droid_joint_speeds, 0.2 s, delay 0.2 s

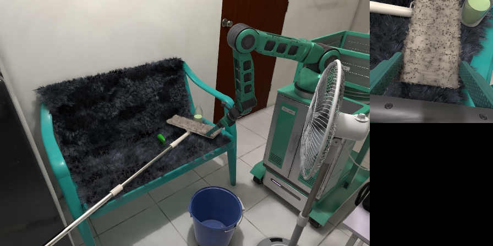R joints 21 69 -2 130 36 -40 -110, 615 -408 497, 19 -60 -78, -95 -31 0, 105. Camera 1495 494 1331, -50 -68 -53, -81 59 0

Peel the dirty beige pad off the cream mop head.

[0.33, -0.37, 0.01, -0.04, -0.51, 0.37, -0.72, 0.30]
